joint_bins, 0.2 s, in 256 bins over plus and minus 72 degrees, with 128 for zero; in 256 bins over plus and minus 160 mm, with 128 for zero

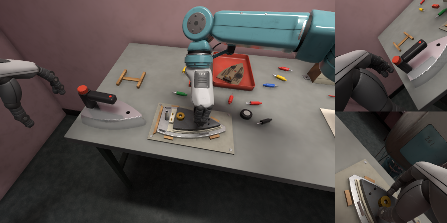R joints 112 24 -100 82 130 -99 -114, 473 -122 852, 0 -1 -100, -99 14 0, 15, tips 15 25 124, 15 68 125, 6 43 74. L joints 95 70 -59 134 75 -81 45, 480 244 938, 0 0 -100, -96 29 0, 84, tips 15 3 124, 24 -96 125, 7 -97 125. Torso joints 158. Base. Camera 213 -8 1204, 63 -7 -77, -10 -99 0

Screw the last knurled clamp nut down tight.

128 128 128 128 128 128 128 24 128 130 128 128 126 128 128 128 128 128 128 128 128 128 128 128 223 128 128 128 128 128 128 128 128 128 128 128 128 128
